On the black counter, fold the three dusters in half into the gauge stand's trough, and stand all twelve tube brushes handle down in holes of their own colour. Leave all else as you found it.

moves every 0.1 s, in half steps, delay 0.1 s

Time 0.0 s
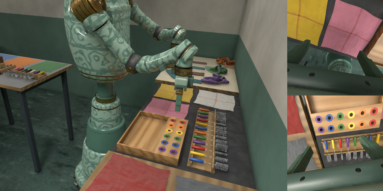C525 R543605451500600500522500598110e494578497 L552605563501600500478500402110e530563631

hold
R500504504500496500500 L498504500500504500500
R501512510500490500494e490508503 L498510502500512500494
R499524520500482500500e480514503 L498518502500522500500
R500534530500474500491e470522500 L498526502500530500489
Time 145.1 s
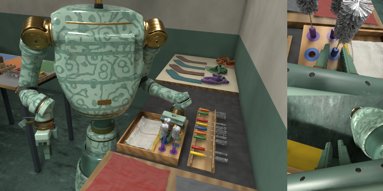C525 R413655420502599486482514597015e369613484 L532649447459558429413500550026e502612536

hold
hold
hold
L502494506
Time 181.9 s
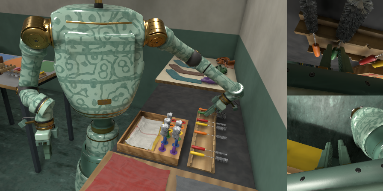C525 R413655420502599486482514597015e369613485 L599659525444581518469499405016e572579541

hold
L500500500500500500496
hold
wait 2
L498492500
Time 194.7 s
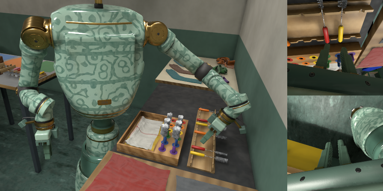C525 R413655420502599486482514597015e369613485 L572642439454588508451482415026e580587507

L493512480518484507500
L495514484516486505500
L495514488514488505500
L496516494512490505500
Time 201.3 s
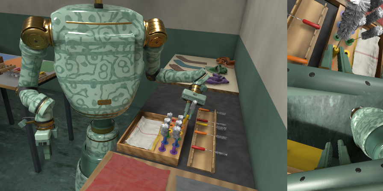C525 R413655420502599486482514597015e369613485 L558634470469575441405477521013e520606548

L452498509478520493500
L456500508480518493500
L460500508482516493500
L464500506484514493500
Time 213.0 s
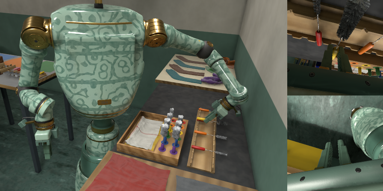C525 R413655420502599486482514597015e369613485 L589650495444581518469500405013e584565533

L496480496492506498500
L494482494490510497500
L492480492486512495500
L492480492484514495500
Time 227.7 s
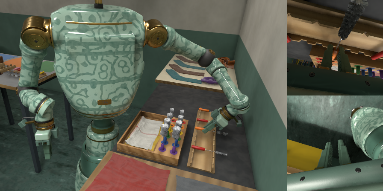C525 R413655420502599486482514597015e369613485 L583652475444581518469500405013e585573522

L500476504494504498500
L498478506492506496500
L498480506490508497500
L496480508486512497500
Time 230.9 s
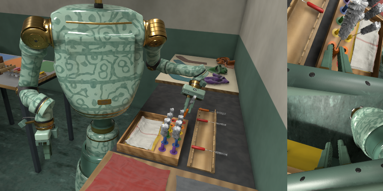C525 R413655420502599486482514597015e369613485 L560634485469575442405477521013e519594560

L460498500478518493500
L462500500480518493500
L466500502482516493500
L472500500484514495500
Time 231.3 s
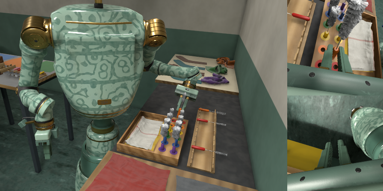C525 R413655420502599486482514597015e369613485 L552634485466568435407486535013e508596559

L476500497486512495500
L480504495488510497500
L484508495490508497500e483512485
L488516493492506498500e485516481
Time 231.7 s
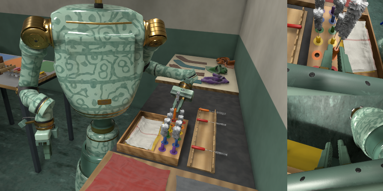C525 R413655420502599486482514597015e369613485 L546634485462561431411496546013e503596557

L489522491496506498500
L491522490498504498500
L496516494498502498500
L498508496
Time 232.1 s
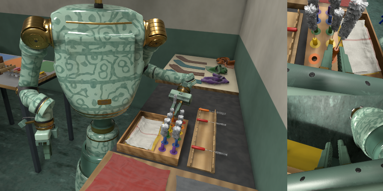C525 R413655420502599486482514597015e369613485 L544638483460559430413500550013e501600554

hold
hold
L500500502
hold
L500504500
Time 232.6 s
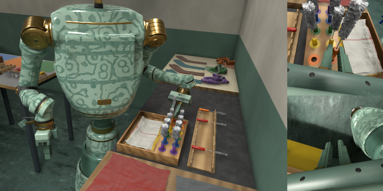C525 R413655420502599486482514597015e369613485 L543639482460558430413500550013e500600553

L500506500
L500510500
L500514500
L500516500
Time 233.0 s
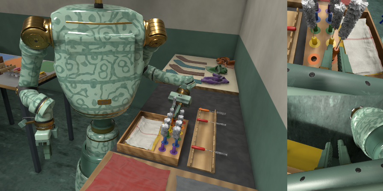C525 R413655420502599486482514597015e369613485 L543641482460558429413500550013e500601552

L500516500
L500516500
L500518500
L500518500
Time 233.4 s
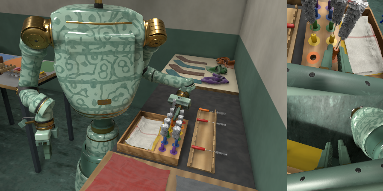C525 R413655420502599486482514597015e369613485 L543644482460558429413500550013e500602551

L500518500
L500516500e495510486
L500512500
hold
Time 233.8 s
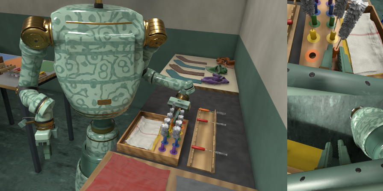C525 R413655420502599486482514597015e369613485 L543648482460558429413500550013e499603548

hold
hold
L500500500500500500513
hold
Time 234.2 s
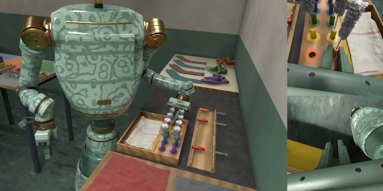C525 R413655420502599486482514597015e369613485 L543649482460558429413500550013e499604548

hold
hold
hold
hold
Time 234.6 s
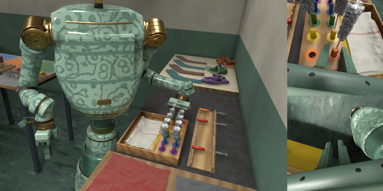C525 R413655420502599486482514597015e369613485 L543649482460558429413500550026e499604548

hold
hold
hold
hold
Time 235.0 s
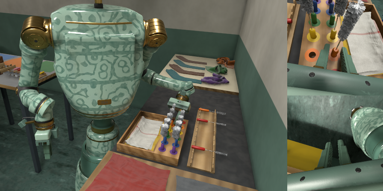C525 R413655420502599486482514597015e369613485 L543649482460558429413500550026e499604548

L502494506
L507488514
L511482519
L513478523
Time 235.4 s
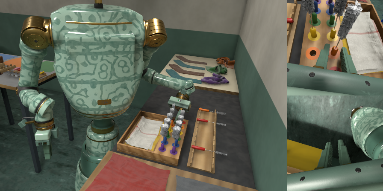C525 R413655420502599486482514597015e369613485 L544647484460558430413500550026e500603549

L513478525
L515480525
L517482523
L519486521
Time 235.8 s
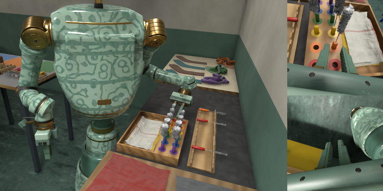C525 R413655420502599486482514597015e369613485 L547643490460559430413500550026e502600554

L521488519504496502500
L523488519508492504500
L527488517512490505500
L529490516514488505500e521490513
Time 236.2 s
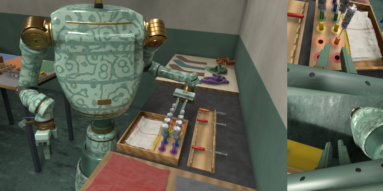C525 R413655420502599486482514597015e369613485 L552640494461561430412497547026e506597558

L531490514516486505500e521490511
L533490514518484507500e525486515
L535492514523482509500e529482516
L535494516525480509500e531482516
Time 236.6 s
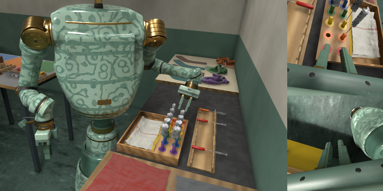C525 R413655420502599486482514597015e369613485 L558638497465566434408488538026e511594561

L537492514525478509500e533480516
L537492514526478509500e539478516
L537494514529478510500
L537496516529476510500
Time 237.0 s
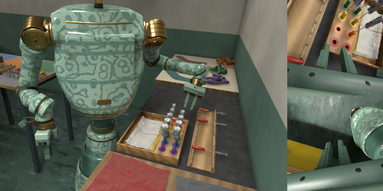C525 R413655420502599486482514597015e369613485 L566637500469576442405476520026e519589565

L537496516529476510500
L535496516529476510500e542482504
L533496516529476510500e536494496
L533496516526478509500e536498492
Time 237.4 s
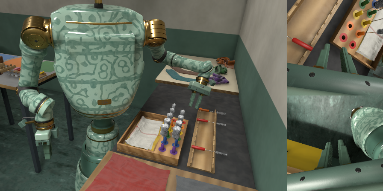C525 R413655420502599486482514597015e369613485 L574636504471585456407465493026e528584567

L531498516526478509500e538494494
L529498518526478509500e538488496
L527498521525480509500e534488496
L525500523523482509500e532492492
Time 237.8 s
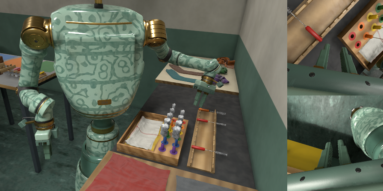C525 R413655420502599486482514597015e369613485 L580636507471590467411462474026e536582566

L525502525523482509500e530496490
L527504527525480509500e530496490
L528504529525480509500e532490492
L528504529525480509500e532488492
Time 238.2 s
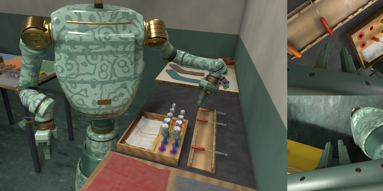C525 R413655420502599486482514597015e369613485 L586636513469593479419462455026e543581564

L528506531525480509500e531492488
L528508533525480509500e533488488
L526510533526480509500
L526510533526480509500
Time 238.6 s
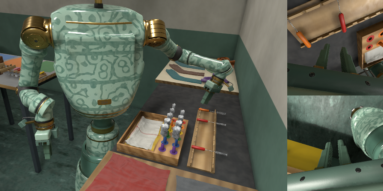C525 R413655420502599486482514597015e369613485 L592638520464593492431467435026e550579562

L524510533525480509500e535488484
L524512533525480509500e529498480
L522514529524480507500e529500478
L521512527522482507500
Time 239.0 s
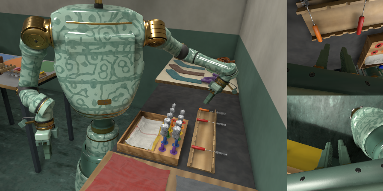C525 R413655420502599486482514597015e369613485 L598641527457590503444476420026e558575559

L517514525522484507500
L515514523520484507500
L513514519518484507500
L511516517518486505500
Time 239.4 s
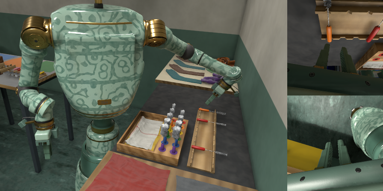C525 R413655420502599486482514597015e369613485 L601644532452587510455485412026e564574555

L509518512516488505500
L504518508514488505500
L502520504512490503500
L500522502510492503500
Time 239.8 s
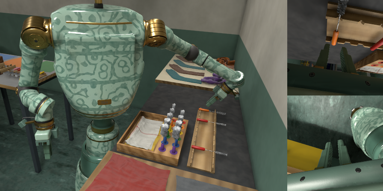C525 R413655420502599486482514597015e369613485 L603648535446582516466495406026e570574549

L498524502508494502500
L498526500504496500500
L498526500502498500500
L500524500
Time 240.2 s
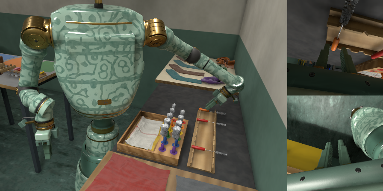C525 R413655420502599486482514597015e369613485 L602654535444581518469499405026e571576545

L502522500
L500520500
L500514502
L500510502
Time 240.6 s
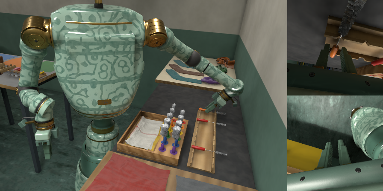C525 R413655420502599486482514597015e369613485 L602658535444581518469500405026e572580542

hold
hold
hold
L500498500500500500495
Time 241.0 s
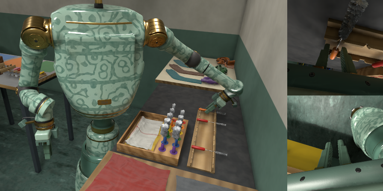C525 R413655420502599486482514597015e369613485 L603659535444581518469500405026e572581541

hold
L500500500500500500495
hold
L500500500500500500495
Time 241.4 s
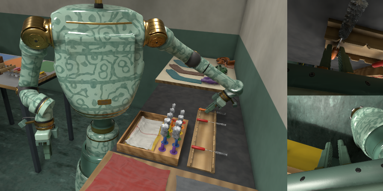C525 R413655420502599486482514597015e369613485 L603659535444581518469500405016e572581541

hold
L500498500500500500496
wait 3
L498492500
L498484500
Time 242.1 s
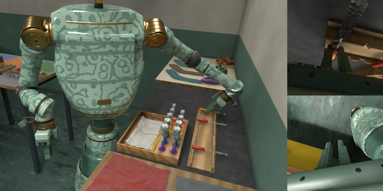C525 R413655420502599486482514597015e369613485 L603659535444581518469500405013e572580541

L500474500
L500468500
L500468500
L498472498
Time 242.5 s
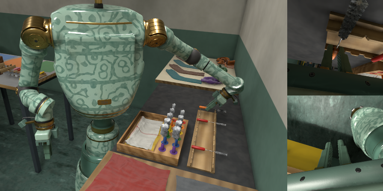C525 R413655420502599486482514597015e369613485 L603654535444581518469500405013e572577544

L496474496496502500500
L496476494494504498500
L494480492492506498500
L491482486490508497500
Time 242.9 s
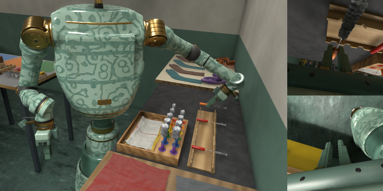C525 R413655420502599486482514597015e369613485 L602649534445582517468498405013e571573548

L489480483486512495500
L487480481484514495500
L485482479480516495500
L485482475478518493500
